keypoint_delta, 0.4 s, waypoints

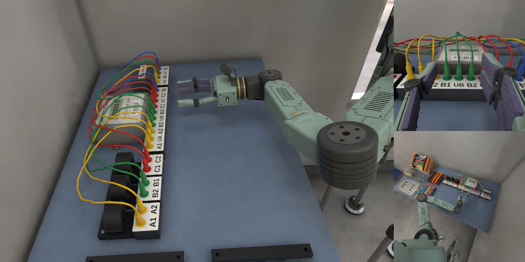R -65 497 693, -100 7 -3, -3 -1 100, 60. Base. Camera 617, -4 68 73, 100 6 0

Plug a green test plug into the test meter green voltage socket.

done
